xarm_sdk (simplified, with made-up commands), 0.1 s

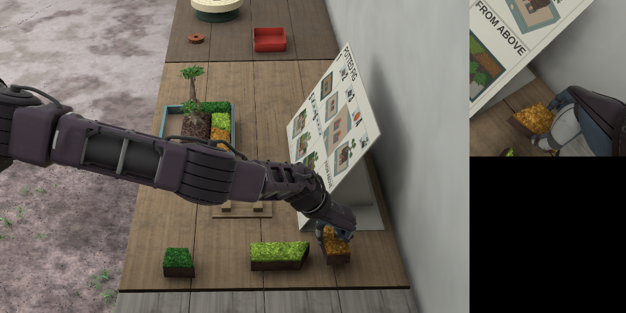R 495 -541 56, 0 0 -100, 68 -74 0, 29, tips 13 9 105, 12 64 105, 5 37 54, -8 33 49, -18 33 44. Base. Camera -373 -905 957, 66 47 -59, 57 -82 -2
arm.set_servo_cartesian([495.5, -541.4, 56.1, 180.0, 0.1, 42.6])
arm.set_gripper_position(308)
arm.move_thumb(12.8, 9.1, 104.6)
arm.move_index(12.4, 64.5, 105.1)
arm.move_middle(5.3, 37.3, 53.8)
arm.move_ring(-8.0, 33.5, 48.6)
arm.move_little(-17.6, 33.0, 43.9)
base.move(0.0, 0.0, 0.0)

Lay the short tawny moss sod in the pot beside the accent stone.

arm.set_servo_cartesian([486.0, -513.4, 84.2, 180.0, 0.1, 44.6])
arm.set_gripper_position(149)
arm.move_thumb(13.6, 24.5, 102.7)
arm.move_index(13.8, 50.0, 102.3)
arm.move_middle(5.3, 38.0, 52.5)
arm.move_ring(-8.0, 34.3, 47.9)
arm.move_little(-17.5, 33.8, 43.2)
